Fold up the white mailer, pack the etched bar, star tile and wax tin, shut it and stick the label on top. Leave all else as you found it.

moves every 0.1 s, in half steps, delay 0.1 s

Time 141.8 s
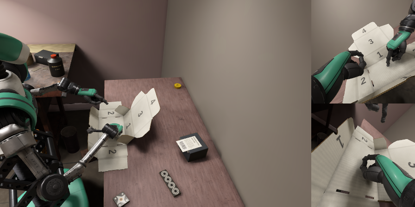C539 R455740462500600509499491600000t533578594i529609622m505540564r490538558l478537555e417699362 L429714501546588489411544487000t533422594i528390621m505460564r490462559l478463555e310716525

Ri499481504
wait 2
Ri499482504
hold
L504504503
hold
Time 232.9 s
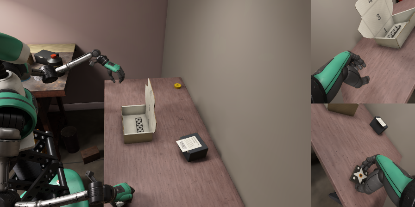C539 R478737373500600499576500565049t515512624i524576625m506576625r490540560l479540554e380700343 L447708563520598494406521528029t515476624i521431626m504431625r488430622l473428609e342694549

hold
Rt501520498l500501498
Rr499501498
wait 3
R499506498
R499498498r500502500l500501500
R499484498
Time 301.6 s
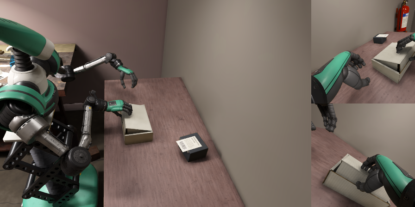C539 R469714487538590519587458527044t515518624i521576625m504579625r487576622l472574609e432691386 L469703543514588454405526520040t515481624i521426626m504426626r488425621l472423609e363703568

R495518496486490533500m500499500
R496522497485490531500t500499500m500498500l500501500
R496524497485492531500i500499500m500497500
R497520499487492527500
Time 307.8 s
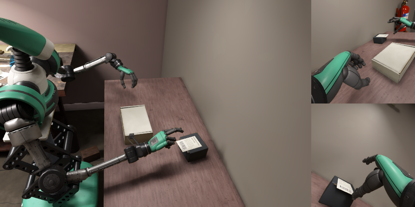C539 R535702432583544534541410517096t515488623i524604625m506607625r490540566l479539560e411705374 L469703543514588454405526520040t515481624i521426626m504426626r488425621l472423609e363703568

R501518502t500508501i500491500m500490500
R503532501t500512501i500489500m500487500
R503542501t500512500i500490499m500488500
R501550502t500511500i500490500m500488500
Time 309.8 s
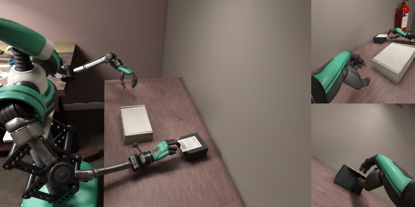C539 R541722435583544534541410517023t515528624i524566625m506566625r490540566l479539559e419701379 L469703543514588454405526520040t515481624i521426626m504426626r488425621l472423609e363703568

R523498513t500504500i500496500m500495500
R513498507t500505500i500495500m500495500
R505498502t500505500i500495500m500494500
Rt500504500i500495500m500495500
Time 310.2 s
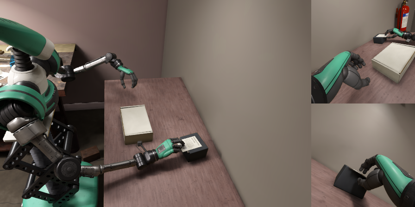C539 R546722437583544534541410517018t515530624i524564625m506563625r490540566l479539560e423700383 L469703543514588454405526520040t515481624i521426626m504426626r488425621l472423609e363703568

Rt500504500i500495500m500494500
Rt500504500i500495500m500494500
Rt500504500i500495500m500494500
Rt500504500i500494500m500500499
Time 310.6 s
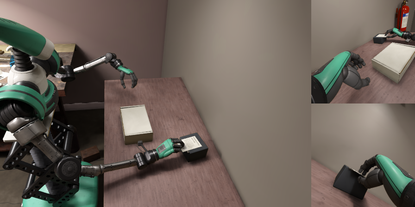C539 R546722437583544534541410516007t515535624i524558626m507556626r490540566l479539560e424700383 L469703543514588454405526520040t515481624i521426626m504426626r488425621l472423609e363703568

Rt500504500i500494500
Rt499504500i500499499
Rt499505500
Rt500503499i499494499m500498500l500500499
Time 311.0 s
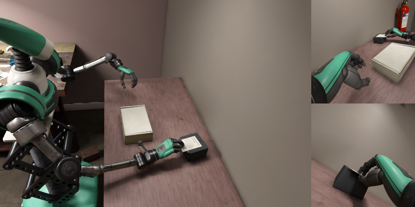C539 R546722437583544534541410516002t515538625i524554627m507556625r490540566l479539560e424700383 L469703543514588454405526520040t515481624i521426626m504426626r488425621l472423609e363703568

Rt500507497i498491498m499496499r500500498l500501498
Rt501511495i497489496m499494497r500500497l500500497
Ri498491497m500496498r500500497l501500497
Ri499494497m500498499r500500497l501500497
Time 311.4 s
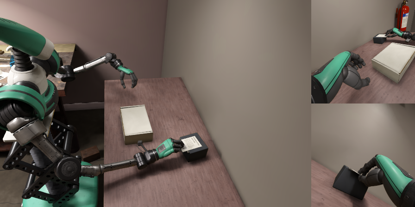C539 R546721437583544534541410516000t515538625i524552626m506554624r490540564l479539558e424700383 L469703543514588454405526520040t515481624i521426626m504426626r488425621l472423609e363703568

Rr500500497
R500506500r500500497l500500498
R500504500r500500497l500500498
R500500500l500500498
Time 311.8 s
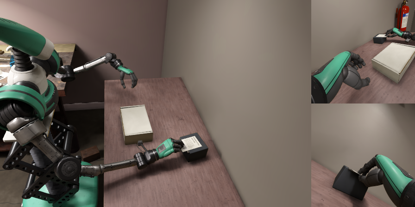C539 R546721437583543534540410516000t515539624i525552626m506553624r490540560l479539555e424700383 L469703543514588454405526520040t515481624i521426626m504426626r488425621l472423609e363703568

R503494501r500501498l500501498
R505484502
R508474502
R511466503r499501499l500501499
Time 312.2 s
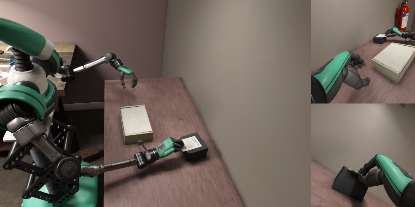C539 R546720437583544534541410516000t515540624i524551626m506553624r491541558l479540552e424700383 L469703543514588454405526520040t515481624i521426626m504426626r488425621l472423609e363703568

R514462504
R514454504e510488497
R509450504t502509497i499498499m500496499r500501499l500501499
R505442502
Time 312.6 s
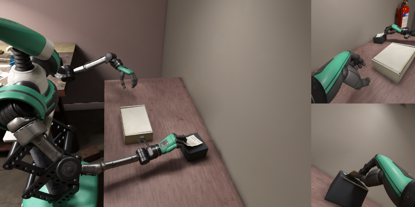C539 R549713438583544534541410516000t514540624i524549625m506555625r490541557l478541551e425698383 L469703543514588454405526520040t515481624i521426626m504426626r488425621l472423609e363703568

R499442498
R498448496
R496462497
R497480499
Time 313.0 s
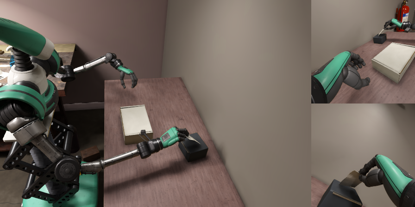C539 R549701438583544534541410517000t514540624i523549625m506554625r490542556l478542551e424699382 L469703543514588454405526520040t515481624i521426626m504426626r488425621l472423609e363703568

hold
hold
hold
hold
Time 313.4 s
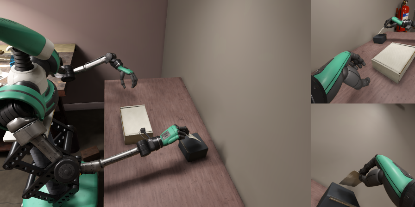C539 R549699438583544534541410517000t514540624i523549625m506554625r490542556l478542551e423700383 L469703543514588454405526520040t515481624i521426626m504426626r488425621l472423609e363703568

R491496505501494497500 L503502485506498499500t500498501i500504500m500504500r500502500l500502500
R478496514499486498500 L507504467513496500500t500496501i500505500m500505500r500505500l500504500
R463496524500476500500m499496497r500501499 L514508438525496500500t500496500
R450498534500466500500 L520512419532494501500t500495499i500503499m500502499l500503500
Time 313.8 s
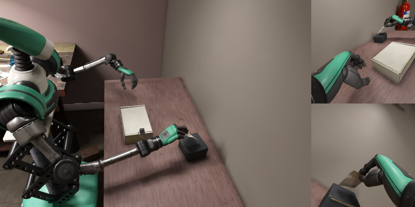C539 R547699440582543537539410519000t514540624i523549625m506554625r490542556l478542551e424697379 L470704540515589458405525519035t515479625i521429626m504429626r488427621l472425609e364703568

R442498536500460500500 L522514406536492499500t500498500i500501500
R439500538498458501500 L521514404536490499500
R437500539498458501500 L519512413533492498500
R438500541498458501500 L516510430529492498500
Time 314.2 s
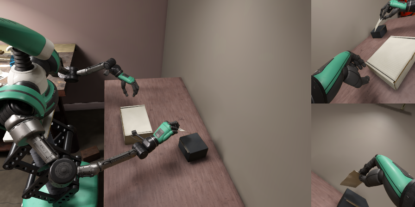C539 R536699447570544556534410528000t514540624i523549625m506554624r490543555l478542551e426685369 L474707523516597481404520520029t515476625i521431625m504431625r488430621l472428609e373703565

R438498541498456501500 L512506455520496498500
R438498541498456501500 L505502477511498499500
R440498540498458501500
R439500542498458501500
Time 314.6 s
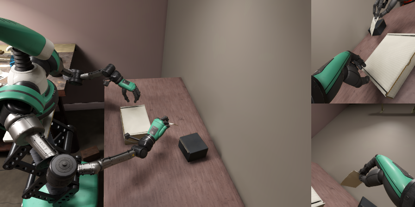C539 R523699455552545573525411537000t514540624i523549625m506554624r490543555l478542551e429676366 L477709514517598497403518519029t515476625i521431626m504431625r488430621l472428609e381704560

R439498542498458501500
R440500541498458501500
R442500540498458501500 L500500500
R442500540498458501500
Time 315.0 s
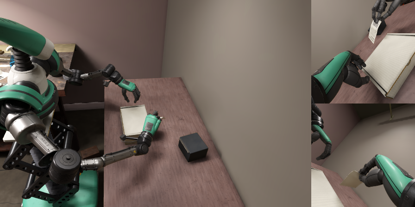C539 R510699464529546584514411543000t514540624i523549625m506554624r490543555l478542551e432671368 L477709513517598497403518519029t515476625i521431626m504431625r488430621l472428609e381704560

R441498543500458500500
R443498542500458500500e524488535
R441500543498460501500e529488541
R443502542497460499500
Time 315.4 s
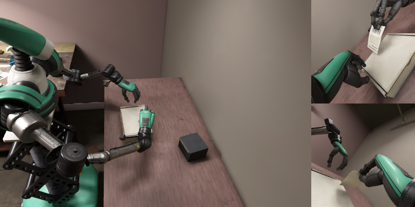C539 R497699473503546589501411546000t514540624i523549625m506554624r490543555l478542551e437670374 L477709513517598497403518519029t515476625i521431626m504431625r488430621l472428610e381705560

R453510535500466500500
R462518523500472500500
R479530507500484500500
R492536493500492500500
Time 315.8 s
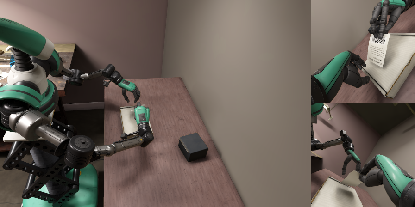C539 R486701480482547587490412546000t514540624i523549625m506554624r490543555l478542551e441669382 L477709514517598497403518519029t515476625i521431626m504431625r488430621l472428610e381704560

R502540483498498501500
R505536479497500499500
R506532481492500498500
R503530485486500496500
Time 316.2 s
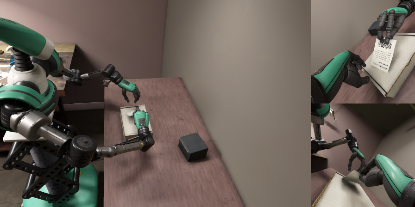C539 R486709477479547586489412546000t514540624i523549625m506554624r490543555l478542551e441673384 L477709513517598497403518519029t515476625i521431626m504431625r488430621l472428610e381705560

R502528487482500496500
R501524490481500494500
R503518494484500495500
R502512495489500497500
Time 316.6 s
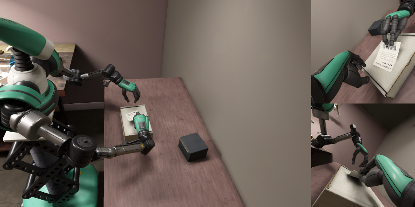C539 R486715474480557580486418555000t514540624i523549625m506554624r490543555l478542551e441671384 L477709513517598497403518519029t515476625i521431626m504431625r488430621l472428609e381704560

R501506497495500498500
hold
hold
R500500500500504500500 L503504489499494503500
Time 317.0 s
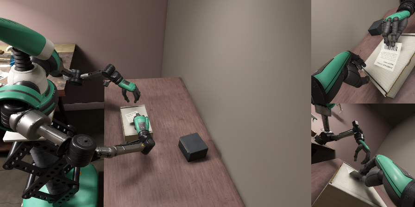C539 R487717474481561577485421559000t514540624i523549625m506554624r490543555l478542551e442670384 L477709513517598497403518519029t515476625i521431626m504431625r488430621l472428610e381704560

R498500501500508500500 L506506478498486505500
R497500499500514500500 L510512460500478509500
R497498499500518500500 L514514447501472511500
R496498497500522500500 L518518440500468513500
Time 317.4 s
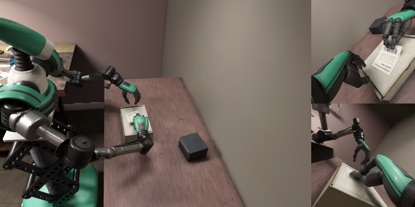C539 R487717474485561578488421560000t514540624i523549625m506554624r490543555l478542551e440670381 L478711510514599498402514510029t515476625i521431626m504431625r488430621l472428610e385706555

R497498499500522500500 L519518442500466513500
R497500499500516500500 L515522451501472511500
R498500501500510500500 L510522463501480506500
R498498501500506500500 L504522482500488504500
